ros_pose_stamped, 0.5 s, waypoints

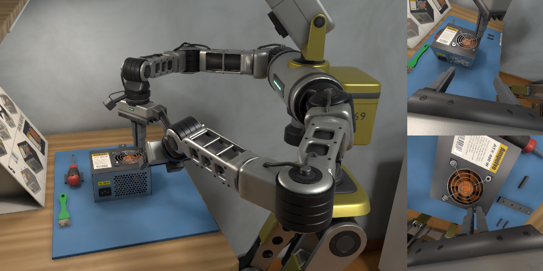R 473 -67 119, 0 0 -100, 75 -66 0, 7. L 405 107 147, 26 -72 -64, -94 -33 0, 88. Base. Camera 371 1026 612, -7 -92 -40, -100 6 2
right_pose: {position: {x: 0.4735, y: -0.0668, z: 0.1193}, orientation: {x: 0.911, y: 0.412, z: 0.000, w: 0.001}}
right_gripper: {position: 0.0073}
left_pose: {position: {x: 0.4052, y: 0.1071, z: 0.1470}, orientation: {x: 0.740, y: -0.523, z: 0.346, w: 0.243}}
left_gripper: {position: 0.0876}
base: {forward: 0.0000, left: 0.0000, turn_left: 0.000}

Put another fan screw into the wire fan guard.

right_pose: {position: {x: 0.4735, y: -0.0667, z: 0.1126}, orientation: {x: 0.911, y: 0.412, z: 0.000, w: 0.001}}
right_gripper: {position: 0.0002}
left_pose: {position: {x: 0.4051, y: 0.1070, z: 0.1471}, orientation: {x: 0.740, y: -0.523, z: 0.346, w: 0.243}}
